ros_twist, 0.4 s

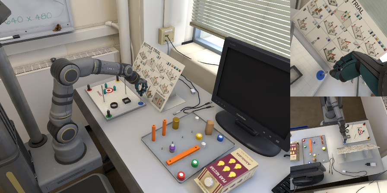R 523 106 839, 0 0 -100, 100 9 0, 8, tips 13 28 104, 20 48 105, 6 50 105. Base. Camera 16 -747 1541, 43 68 -60, 84 -54 -1

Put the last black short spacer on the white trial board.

twist: {linear: {x: -0.002, y: 0.010, z: -0.009}, angular: {x: -0.01, y: -0.01, z: 0.01}}
gripper: {position: 0.000}
thumb: {thumb_x: 0.000, thumb_y: 0.000, thumb_z: 0.000}
index: {index_x: 0.000, index_y: 0.000, index_z: 0.000}
middle: {middle_x: 0.000, middle_y: 0.000, middle_z: 0.000}
cmd_vel: {linear: {x: 0.000, y: 0.000}, angular: {z: 0.000}}
